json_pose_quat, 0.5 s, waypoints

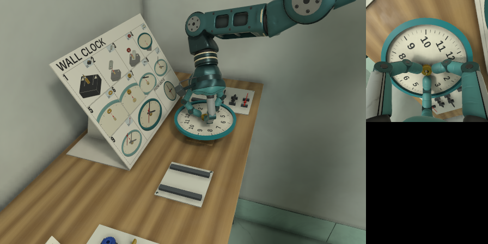R 398 368 911, 0 0 -100, 100 -6 0, 21, tips 0 -19 136, 16 9 137, -16 9 137. Base. Camera -207 576 1354, 79 -19 -58, -24 -97 -2
{"arm": {"position": [0.398, 0.368, 0.911], "rotation": [0.003, -0.727, -0.687, 0.000], "gripper": 0.021, "thumb": [0.000, -0.019, 0.136], "index": [0.016, 0.009, 0.137], "middle": [-0.016, 0.009, 0.137]}, "base": [0.000, 0.000, 0.000]}

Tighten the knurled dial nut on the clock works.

{"arm": {"position": [0.397, 0.367, 0.911], "rotation": [0.003, -0.713, -0.701, 0.000], "thumb": [0.000, -0.018, 0.136], "index": [0.016, 0.009, 0.136]}}
